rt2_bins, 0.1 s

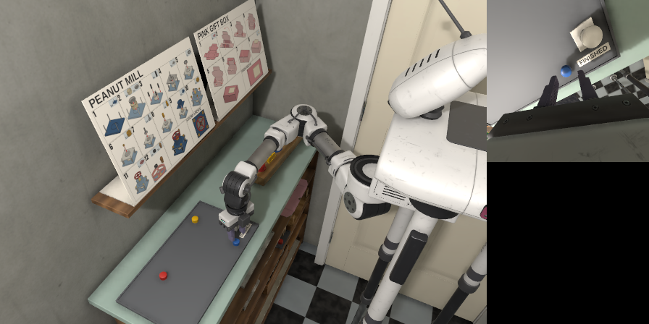R 591 119 57, 0 -1 -100, -35 -94 1, 38. Base. Camera 233 817 1015, 34 -69 -64, -90 -44 1

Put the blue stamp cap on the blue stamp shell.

0 128 128 128 128 128 128 167 128 128 128
